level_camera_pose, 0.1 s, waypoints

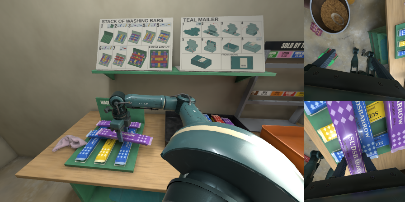R -148 395 396, 0 100 0, 23 0 97, 47. L -454 145 -53, 0 100 0, 57 0 82, 110. Base. Head -55 26. Camera 506, 0 44 90, 100 0 0
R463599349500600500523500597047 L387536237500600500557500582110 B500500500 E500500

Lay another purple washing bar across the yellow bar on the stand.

R446600342499600500514500599037 E503500
